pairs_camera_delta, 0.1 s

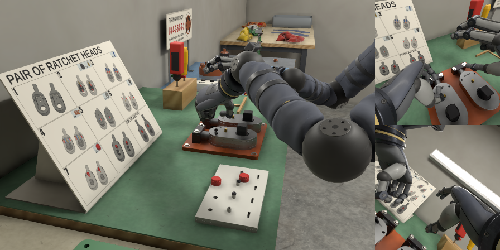R 82 -117 1050, -87 43 23, -49 -76 -42, 87, tips 15 -4 124, 23 97 125, 6 97 125, -10 40 66, -21 39 60. L 77 -23 982, 19 65 74, 92 15 -37, 9, tips 17 -29 106, 18 -62 108, 6 -43 74, -10 -41 65, -21 -39 59. Base. Camera 422, 0 -93 -37

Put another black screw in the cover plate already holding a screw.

R: position x=+0 y=+0 z=+0 grip=+1 thumb thumb_x=+0 thumb_y=+0 thumb_z=+0 index index_x=+0 index_y=+0 index_z=+0 middle middle_x=+0 middle_y=+0 middle_z=+0 ring ring_x=+0 ring_y=+0 ring_z=+0 little little_x=+0 little_y=+0 little_z=+0 | L: position x=+0 y=+15 z=+6 rotation rx=+0.2 ry=-0.9 rz=-1.1 grip=-3 thumb thumb_x=+0 thumb_y=-2 thumb_z=+0 index index_x=+0 index_y=+0 index_z=+0 middle middle_x=+0 middle_y=-1 middle_z=+0 ring ring_x=+0 ring_y=+0 ring_z=+0 little little_x=+0 little_y=-1 little_z=+0 | base forward=+0 left=+0 turn_left=+0.0
